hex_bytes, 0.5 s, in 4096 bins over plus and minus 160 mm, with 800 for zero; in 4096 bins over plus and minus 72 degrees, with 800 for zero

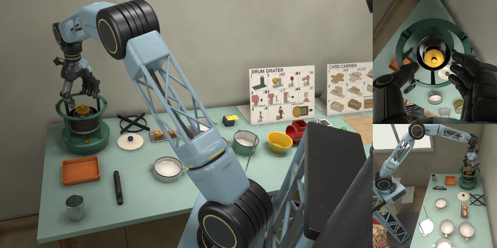R -376 674 1029, 2 100 5, 47 -6 88, 74, tips 0 -50 176, 30 47 178, 0 47 178, -30 47 178. Base. Camera 1695, 6 60 80, 100 -10 0

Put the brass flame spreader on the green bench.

7F77E8908800800800A078008538018007A78018007A58018007A7801800800800
